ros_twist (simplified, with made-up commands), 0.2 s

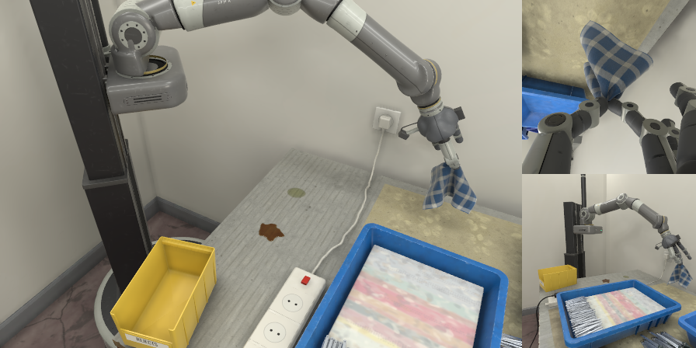R 858 -337 227, 49 -21 -85, 44 90 3, 0, tips 0 -13 177, 30 94 176, 0 8 179, -30 94 176. Camera 104 -1078 861, 20 77 -60, 97 -26 0

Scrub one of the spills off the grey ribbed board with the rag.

twist: {linear: {x: -0.192, y: 0.030, z: 0.000}, angular: {x: 0.09, y: 0.02, z: -0.17}}
gripper: {position: 0.000}
thumb: {thumb_x: 0.000, thumb_y: 0.000, thumb_z: 0.000}
index: {index_x: 0.000, index_y: 0.000, index_z: 0.000}
middle: {middle_x: 0.000, middle_y: 0.000, middle_z: 0.000}
ring: {ring_x: 0.000, ring_y: 0.000, ring_z: 0.000}
